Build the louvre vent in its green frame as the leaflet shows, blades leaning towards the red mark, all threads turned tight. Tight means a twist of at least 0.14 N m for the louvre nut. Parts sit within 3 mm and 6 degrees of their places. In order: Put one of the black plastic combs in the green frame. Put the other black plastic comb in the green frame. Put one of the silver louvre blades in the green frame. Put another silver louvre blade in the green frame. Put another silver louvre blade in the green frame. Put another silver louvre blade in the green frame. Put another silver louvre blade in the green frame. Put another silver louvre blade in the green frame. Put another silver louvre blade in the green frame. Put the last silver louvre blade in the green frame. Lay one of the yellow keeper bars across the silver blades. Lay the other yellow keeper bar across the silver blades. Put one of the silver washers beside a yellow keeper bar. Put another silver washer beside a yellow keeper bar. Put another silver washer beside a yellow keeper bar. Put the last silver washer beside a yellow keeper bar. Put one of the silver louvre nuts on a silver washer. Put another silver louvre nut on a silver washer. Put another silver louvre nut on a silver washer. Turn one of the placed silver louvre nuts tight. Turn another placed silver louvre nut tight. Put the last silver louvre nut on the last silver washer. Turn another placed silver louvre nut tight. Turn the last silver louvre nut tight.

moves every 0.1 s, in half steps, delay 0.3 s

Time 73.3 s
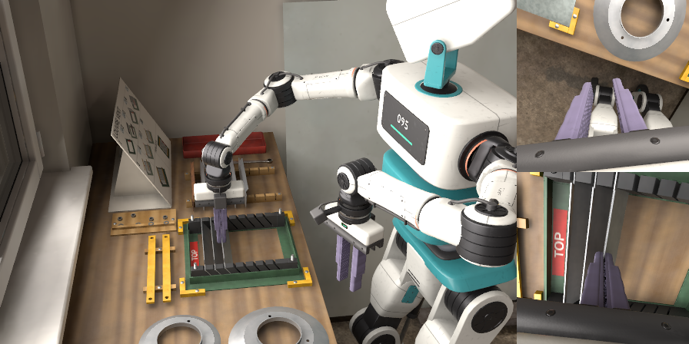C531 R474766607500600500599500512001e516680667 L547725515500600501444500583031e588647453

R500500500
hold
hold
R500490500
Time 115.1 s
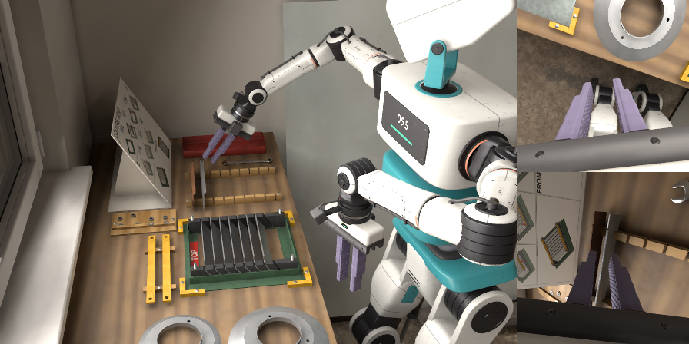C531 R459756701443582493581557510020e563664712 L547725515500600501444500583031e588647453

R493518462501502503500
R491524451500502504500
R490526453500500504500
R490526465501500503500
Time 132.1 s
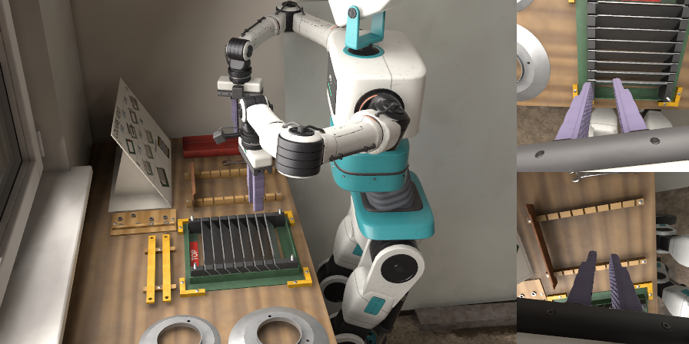C531 R485728690500600500599500485020e525658758 L499725587500600501468500595031e519647518

B500500578
B500500575
B500500572
B500500569
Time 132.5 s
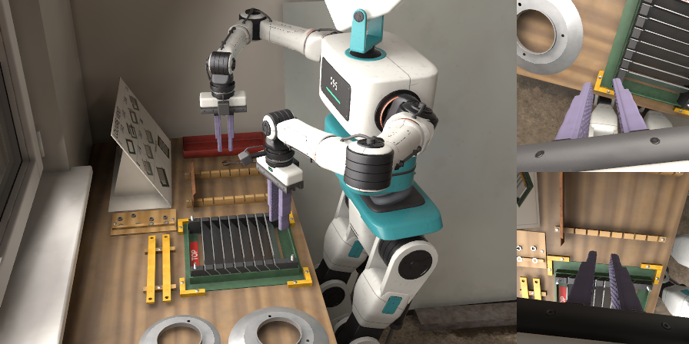C531 R474728664500600500600500510020e496658739 L513725568500600501445500584031e550647506

B500500565
B500500561
R501500503 B500500557
B500500553
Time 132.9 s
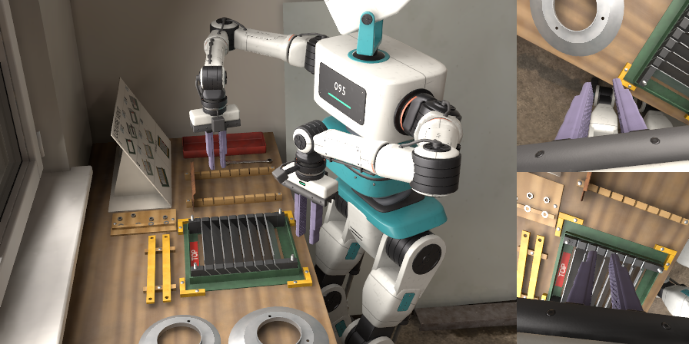C531 R470728637500600500594500533020e471658712 L532725553500600501427500568031e586647502

B500500548
B500500543
B500500537
B500500531
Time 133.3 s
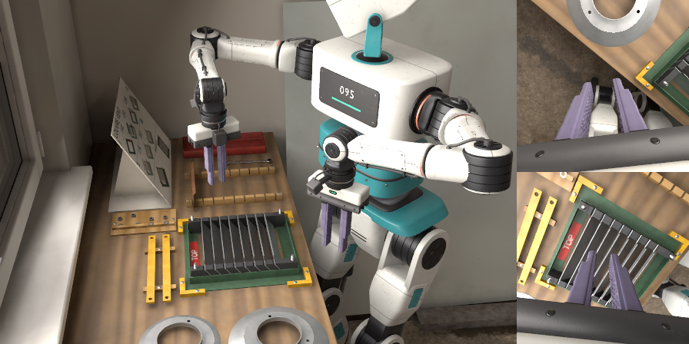C531 R471728621500600500588500547020e462658698 L544725547500600501418500557031e603647503

L499500502 B500500526
B500500520
B500500514
R499500502 L498500499 B500500509
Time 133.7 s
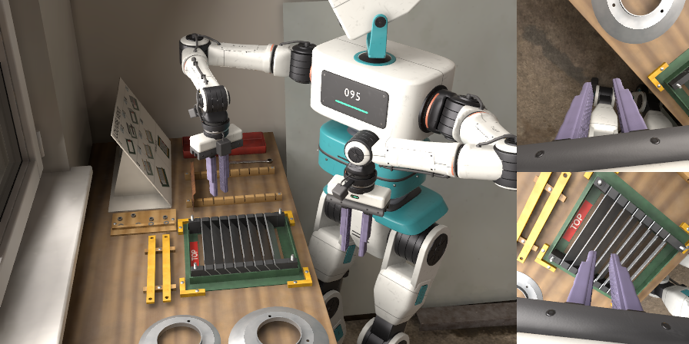C531 R474728608500600500582500557020e455658681 L555725543500600501411500547031e620647507

hold
hold
R488508500503502499507
R472516499506506502500
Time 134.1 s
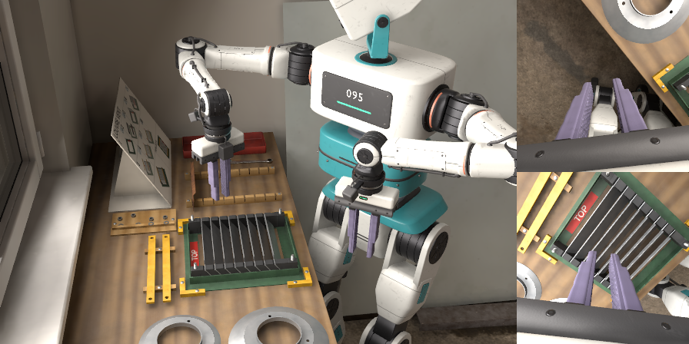C531 R474728605500600500581500559020e453658677 L557725542500600501410500544031e624647508

R448532500511512502500
R428546501513518501500
R411554502517520504500
R403558499519522508500
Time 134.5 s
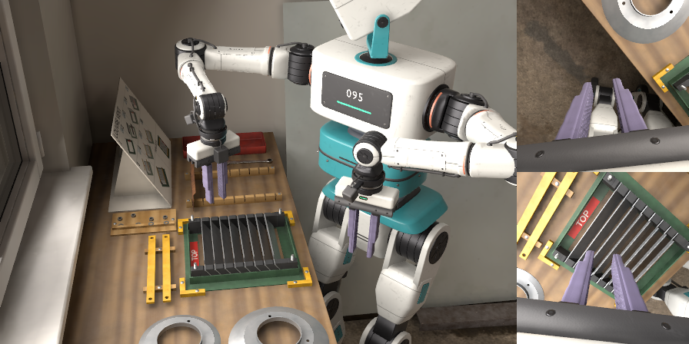C531 R468732605500600505583498555027e453660675 L557725542500600501410500544031e624647508

R398560499519524508500
R403562499519524508500
R418564502520522510500e505522437
R440566501520522513500e510526433
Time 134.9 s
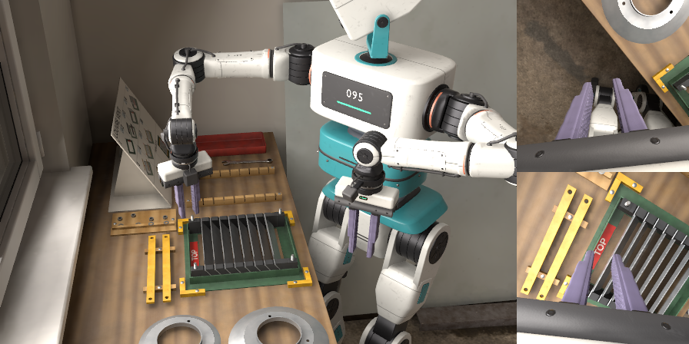C531 R448744604499598519592494540027e453664665 L557725542500600501410500544031e624647508

R466566502520524513500e515534436
R488566504518522512500e517536440
R498552503514516511500
R499534502508512510500
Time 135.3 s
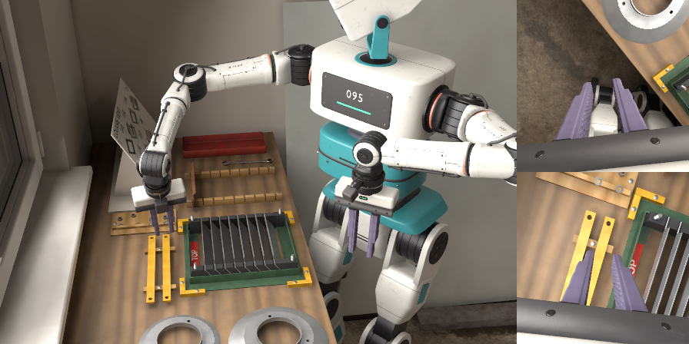C531 R435757605497595533597495524027e454669654 L557725542500600500410500544031e624647508

R500516500504506505500
hold
R500500500
hold
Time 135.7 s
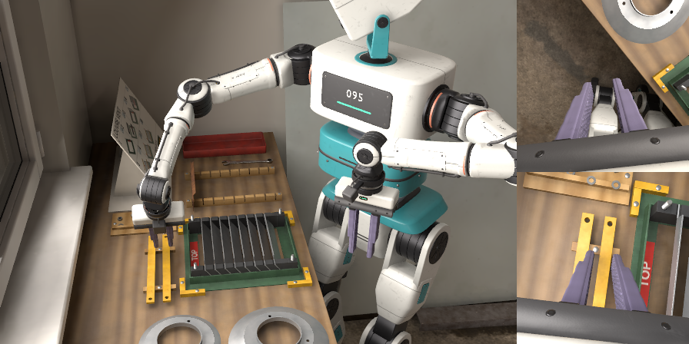C531 R434767605495591542599500512027e458676643 L557725542500600501410500544031e624647508

hold
R501504491
R506508480
R510512466
R511514457
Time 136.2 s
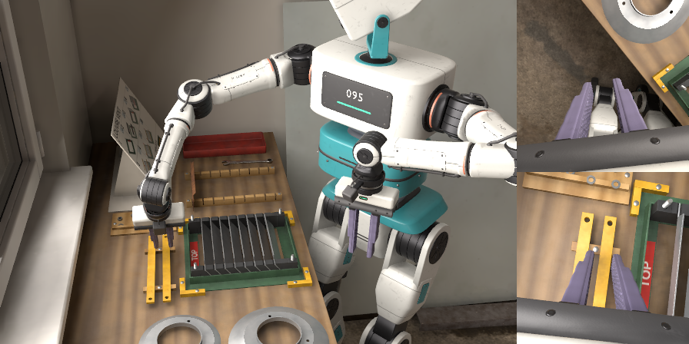C531 R434767605495591542599500512027e458676642 L557725542500600501410500544031e624647508

R508516462
R506516476499500502500
R501514487
R500512493
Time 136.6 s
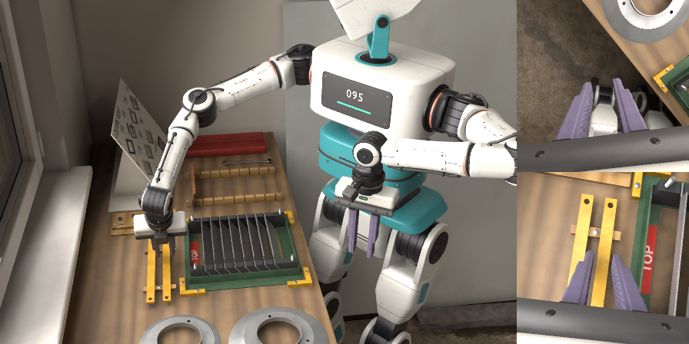C531 R436770597495591542599499512027e463680634 L557725542500600501410500544031e624647508

R500508496
hold
hold
hold
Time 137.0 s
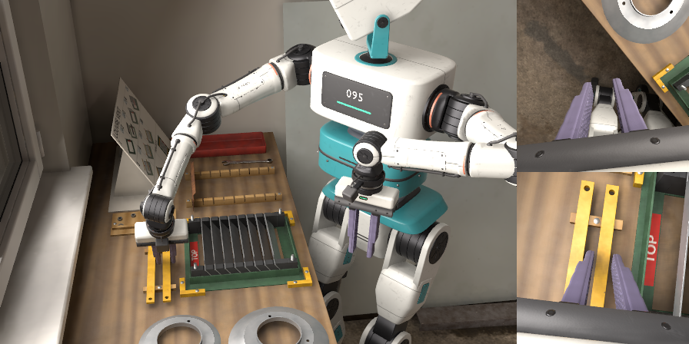C531 R437773595495591542599500512027e464681631 L557725542500600501410500544031e624647508

R499500502500500500473
hold
R500500500
hold
hold
